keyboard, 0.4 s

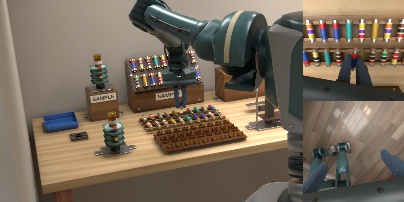R 755 360 1093, 0 100 0, 87 0 -49, 110. L 60 594 1609, 1 100 0, -100 1 -3, 11. Base. Camera 648, -2 34 94, 100 7 0

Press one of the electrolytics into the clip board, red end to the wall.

L> a17 r2 s43 e41 x10
